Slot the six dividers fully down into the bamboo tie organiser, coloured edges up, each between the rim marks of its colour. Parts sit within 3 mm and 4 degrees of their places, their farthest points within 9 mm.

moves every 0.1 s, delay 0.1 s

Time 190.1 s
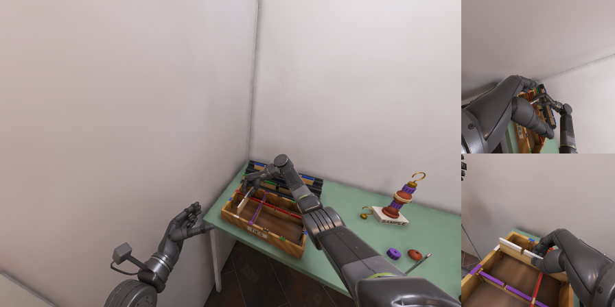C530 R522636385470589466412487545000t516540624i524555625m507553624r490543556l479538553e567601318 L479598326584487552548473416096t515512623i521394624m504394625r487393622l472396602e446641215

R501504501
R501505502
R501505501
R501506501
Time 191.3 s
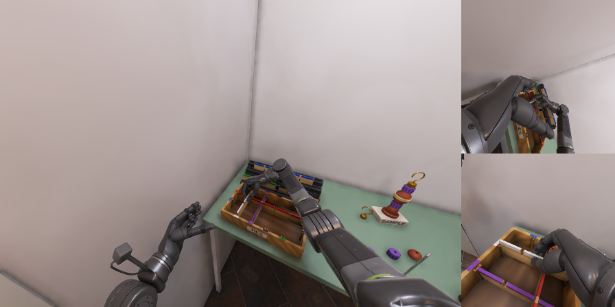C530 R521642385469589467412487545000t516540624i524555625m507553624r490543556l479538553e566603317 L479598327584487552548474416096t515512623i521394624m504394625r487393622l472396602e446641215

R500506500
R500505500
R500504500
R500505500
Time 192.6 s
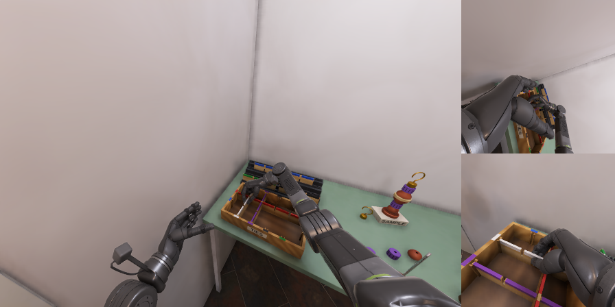C530 R521647385469589467412487545000t516539625i524555625m507553625r490543556l479538553e565603317 L479598327584487552548473416096t515512623i521394624m504394625r487393622l472396602e446641215

R500496499t500499500i500502500m501501500l501500500
R499486499t500499500i500502500m500502500
R499476499501502500500t500498500i500502500m500502500
R501471500503511500500t500492499i500507500m500508499r500498502l500500502
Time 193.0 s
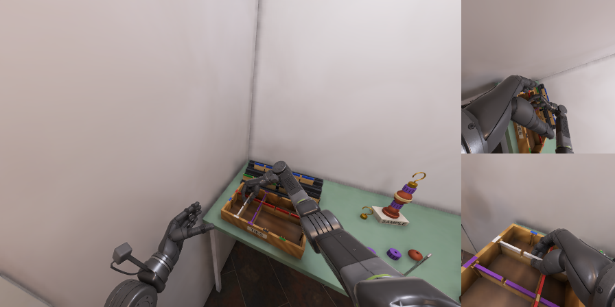C530 R522643385470589467412487545005t516537625i524557625m507555625r490543556l479538553e565603316 L479598326584487552548473416096t515512623i521394624m504394625r487393622l472396602e446641214

R502473501504520501500t499492499m500508500r500498504
R506479505505525502500m499507500r500497504l500501504
R509484511505527502500m499503501r500499505
R511490515505527502500r500499504l500500502
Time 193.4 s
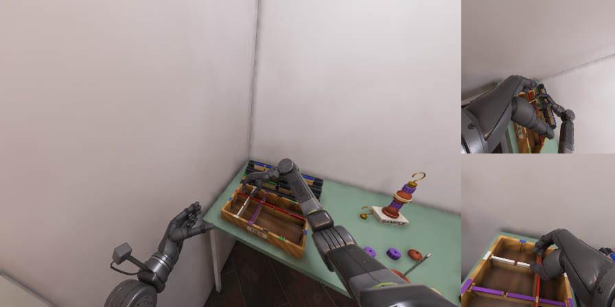C530 R523634387461590482429482568020t516529624i524564625m507564625r490540560l479539556e573611309 L479598326584487552548473416096t515512623i521394624m504394625r487393622l472396602e446641215

R511493517505528502500r500500504l500500502
R510496517505528502500r500500502
R510497518505528502500r500500502
R510498518506527502500l501500501
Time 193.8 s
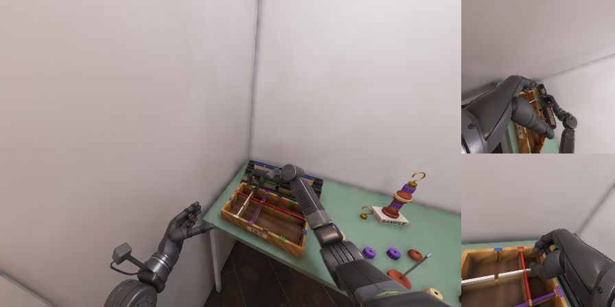C530 R528631396456590506462475589021t515529624i524564625m507564625r490540565l478539559e577617301 L479598326584487552548473416096t515512623i521394624m504394625r487393622l472396602e446641215

R510498517506527501500
R510498517505528501500
R510498518505528502500
R509500518505528502500
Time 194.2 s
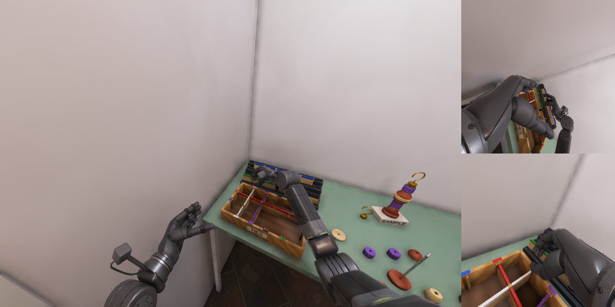C530 R533630404461587530501467594021t515529624i524564625m507564625r490540566l479539560e572623296 L479598326584487552548473416096t515512623i521394624m504394625r487393622l472396602e446641215

R509502518505528501500
R509503519505528501500
R508505518505527501500e466501503
R506506515504523500500e477497506
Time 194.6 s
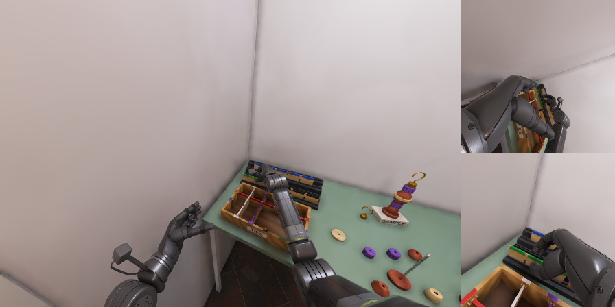C530 R539631414477582552542460582021t515529624i524564625m507564625r490540566l479539560e554627296 L479598326584487552548473416096t515512623i521394624m504394625r487393622l472396602e446641215

R505505512503519500500e483495507
R504505510503514500500e489495507
R503504508502509500500e495495507
R502502504501505500500e498497504
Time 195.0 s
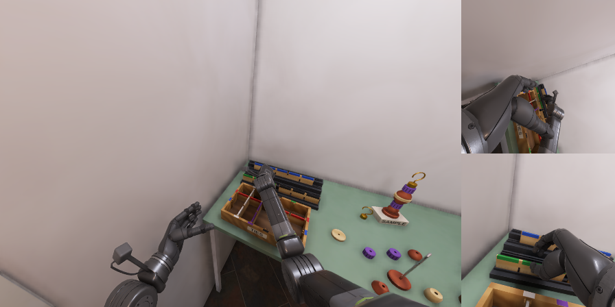C530 R542634419488580558558458570021t515529624i524564625m507564625r490540566l479539560e550625298 L479598326584487552548473416096t515512623i521394624m504394625r487393622l472396602e446641215

hold
hold
hold
hold
R501506502e506499502
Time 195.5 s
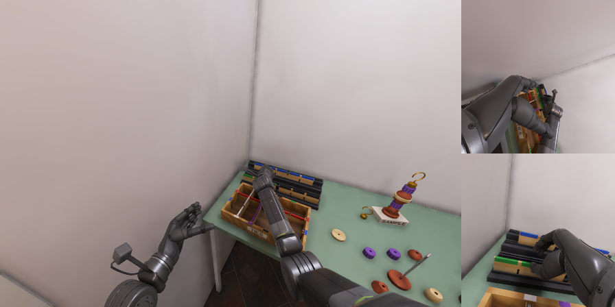C530 R542634419490580559560457568021t515529624i524564625m507564625r490540566l479539560e549625299 L479598326584487552548473416096t515512623i521394624m504394625r487393622l472396602e446641215

R502513504e511498504
R502517503e508499502
R500517500
R499514499
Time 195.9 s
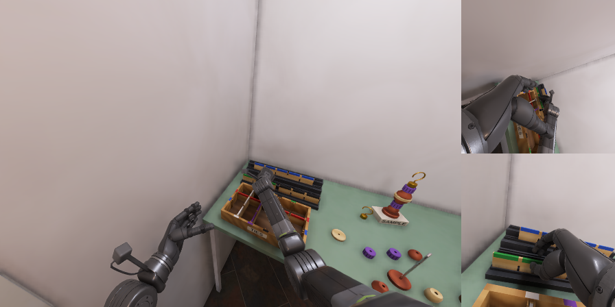C530 R543640421490580559560457568021t515529624i524564625m507564625r490540566l479539560e552624299 L479598326584487552548473416096t515512623i521394624m504394625r487393622l472396602e446641215

R499509499
R499503499
R499500499
hold
